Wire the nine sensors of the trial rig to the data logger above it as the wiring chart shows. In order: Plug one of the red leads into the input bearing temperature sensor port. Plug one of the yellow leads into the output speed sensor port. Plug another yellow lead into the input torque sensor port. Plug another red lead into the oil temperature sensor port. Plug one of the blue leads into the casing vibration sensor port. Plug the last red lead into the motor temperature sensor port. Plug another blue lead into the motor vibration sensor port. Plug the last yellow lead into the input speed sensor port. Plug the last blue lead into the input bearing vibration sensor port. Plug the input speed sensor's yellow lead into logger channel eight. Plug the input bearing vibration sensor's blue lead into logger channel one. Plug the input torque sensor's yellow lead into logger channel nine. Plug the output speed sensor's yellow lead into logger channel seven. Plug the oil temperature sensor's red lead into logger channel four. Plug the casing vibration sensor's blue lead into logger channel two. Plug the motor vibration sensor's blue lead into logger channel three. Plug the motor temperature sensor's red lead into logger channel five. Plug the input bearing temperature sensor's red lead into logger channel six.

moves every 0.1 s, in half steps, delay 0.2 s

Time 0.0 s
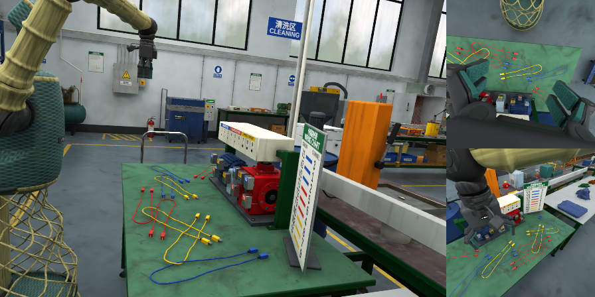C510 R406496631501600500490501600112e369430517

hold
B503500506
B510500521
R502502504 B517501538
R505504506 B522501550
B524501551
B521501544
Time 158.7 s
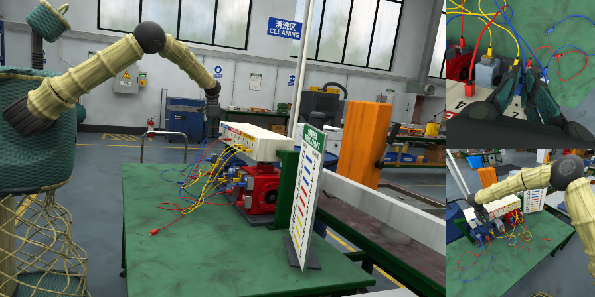C510 R491556654510599503470500595013e426460555

R507500510
R508498507
R508498507
R508498507
R506500508
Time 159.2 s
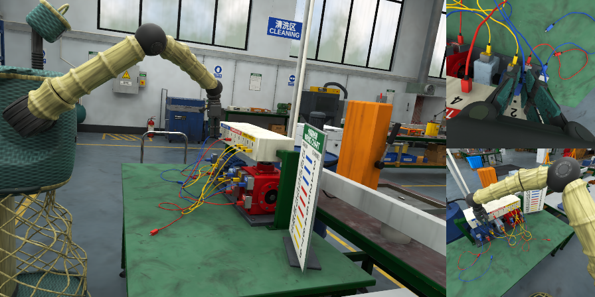C510 R493556656510599503470500595013e427462558

R508500507
R510498506
R511500504
R511500504
R512500503
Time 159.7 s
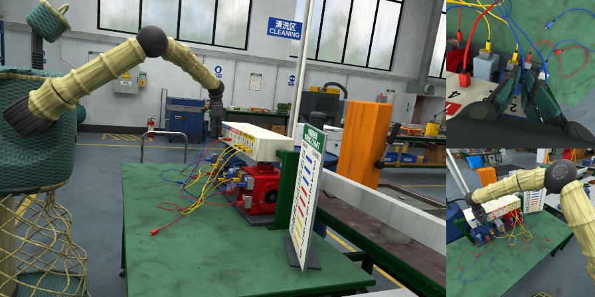C510 R496556658510599503470500595013e428464560

R513500505
R515500504
R516500506
R515500504
hold
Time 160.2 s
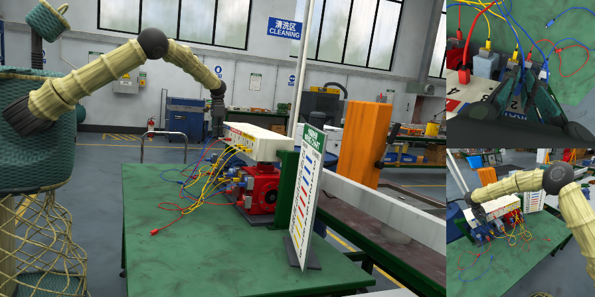C510 R497556659509600503470500596013e429465562

hold
R503500501
R497500499500500500500
hold
hold
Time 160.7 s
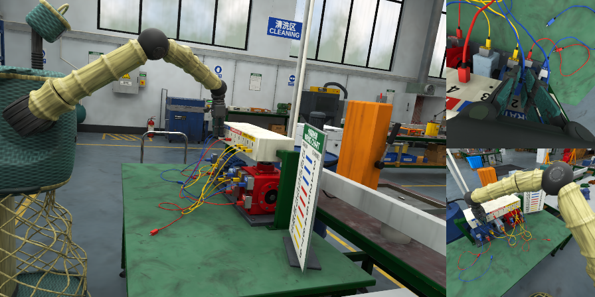C510 R498556659509600503470500596013e429465562

R497500499500500500523
hold
hold
hold
hold
hold
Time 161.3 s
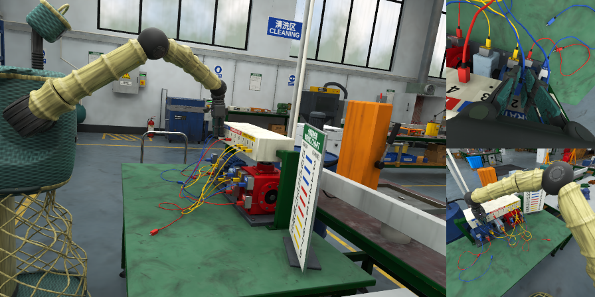C510 R498556659510599503470500596018e428465561

R498498501
R495486498e501498493
R485470496
R464452495500504500500
R439450499500510500500
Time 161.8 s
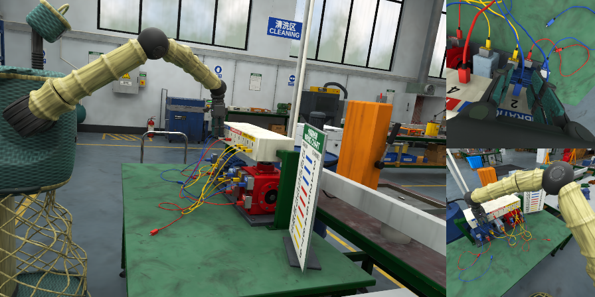C510 R496553658509600503470500596036e428463560

R419498508500516500500e466460499
R409560518498520501500e477478516
R413600522499524503500
R419606526501526502500
R417608525500526500500e484498559
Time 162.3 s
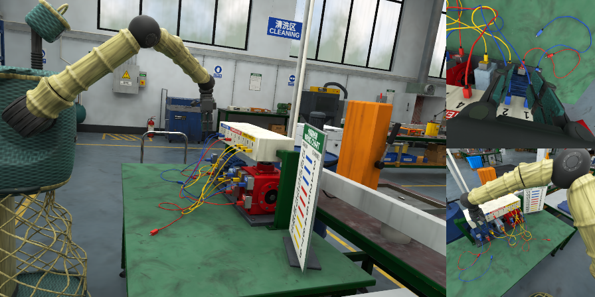C510 R478556660510599501483501599036e420454562

R417608522500526500500e483504566
R424612522500526500500e482510573
R428614522500526500500e483518579
R442620517500524500500e489530583
R457624512500522500500e496542582
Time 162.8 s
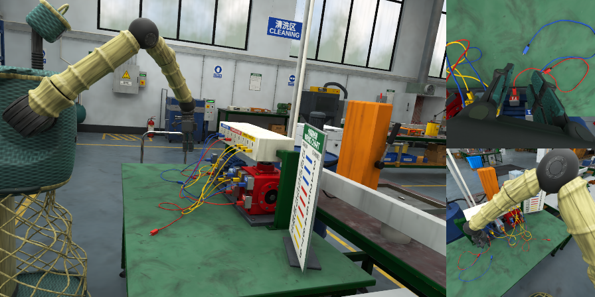C510 R455590666510599498511500599036e415456581

R476618505500518500500e506550571
R489602501502514499500
R496572500
R498542501500502500500
R502518499
